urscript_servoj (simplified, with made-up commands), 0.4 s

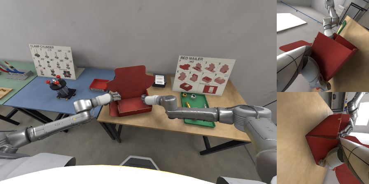R joints 48 44 -88 102 -12 -21 7, 601 -18 36, 78 13 -61, -22 97 -8, 5, tips 17 43 135, 24 63 132, 7 66 133, -11 69 131. L joints 7 62 -48 114 19 2 1, 537 227 62, 59 -29 -75, -25 82 -52, 67, tips 11 -1 133, 25 -83 135, 7 -84 135, -12 -84 131. Torso joints 775. Base. Head 6 50. Camera 128 10 670, 64 7 -77, 11 -99 0
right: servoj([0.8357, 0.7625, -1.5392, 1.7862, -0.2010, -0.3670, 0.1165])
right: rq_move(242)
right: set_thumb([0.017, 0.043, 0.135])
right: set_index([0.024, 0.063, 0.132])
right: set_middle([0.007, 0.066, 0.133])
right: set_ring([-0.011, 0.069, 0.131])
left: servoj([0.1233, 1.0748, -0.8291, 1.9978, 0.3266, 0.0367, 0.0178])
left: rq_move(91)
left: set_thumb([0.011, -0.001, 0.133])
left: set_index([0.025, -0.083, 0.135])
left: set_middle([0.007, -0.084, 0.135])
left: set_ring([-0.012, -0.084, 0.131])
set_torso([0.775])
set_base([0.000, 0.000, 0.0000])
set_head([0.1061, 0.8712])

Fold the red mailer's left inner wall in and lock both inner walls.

right: servoj([0.8019, 0.7637, -1.5034, 1.7410, -0.2534, -0.2606, 0.0915])
right: rq_move(255)
right: set_thumb([0.021, 0.078, 0.118])
right: set_index([0.024, 0.058, 0.130])
right: set_middle([0.007, 0.066, 0.132])
right: set_ring([-0.011, 0.070, 0.131])
left: servoj([0.0453, 1.0838, -0.7431, 2.0649, 0.2988, 0.0038, 0.0036])
left: rq_move(159)
left: set_thumb([0.013, -0.025, 0.134])
left: set_index([0.024, -0.077, 0.134])
left: set_middle([0.007, -0.080, 0.135])
left: set_ring([-0.012, -0.081, 0.131])
set_torso([0.774])
set_base([0.000, 0.000, 0.0002])
